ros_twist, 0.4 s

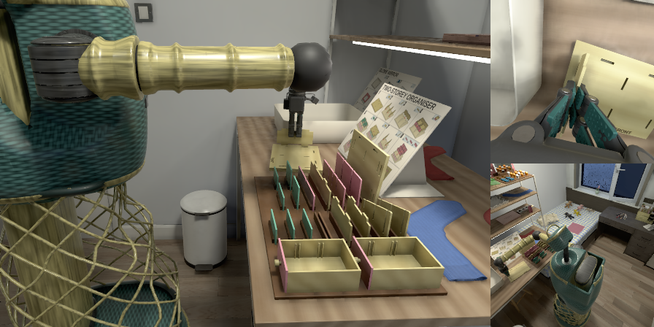R 728 235 72, 1 0 -100, -29 -96 0, 3. Base. Camera 299 -1028 460, 17 91 -37, 98 -18 1

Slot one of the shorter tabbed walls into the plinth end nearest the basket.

twist: {linear: {x: 0.001, y: -0.001, z: -0.026}, angular: {x: 0.00, y: 0.00, z: 0.00}}
gripper: {position: 0.000}
cmd_vel: {linear: {x: 0.000, y: 0.000}, angular: {z: 0.000}}
